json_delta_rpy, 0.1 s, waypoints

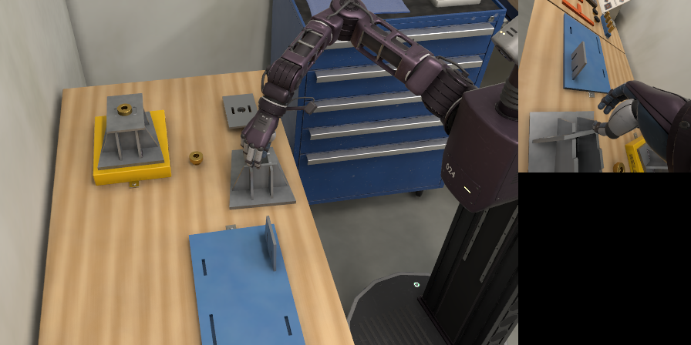R 491 -243 133, 4 -10 -99, 78 62 -3, 22, tips 12 22 104, 20 56 105, 5 56 105, -9 34 55, -18 33 50. Base. Camera 841 632 1041, -26 -65 -71, -93 36 2

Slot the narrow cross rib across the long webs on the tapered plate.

{"arm": {"position": {"x": 8.4, "y": 50.3, "z": 0.0}, "rotation": {"roll": -1.6, "pitch": -1.3, "yaw": -12.8}, "thumb": {"thumb_x": -0.1, "thumb_y": -0.3, "thumb_z": -0.2}, "index": {"index_x": 0.0, "index_y": 0.1, "index_z": 0.0}, "middle": {"middle_x": 0.0, "middle_y": 0.1, "middle_z": 0.0}, "ring": {"ring_x": 0.0, "ring_y": 0.1, "ring_z": -1.5}, "little": {"little_x": 0.3, "little_y": 0.0, "little_z": -0.4}}, "base": {"forward": 0.0, "left": -0.1, "turn_left": 0.0}}
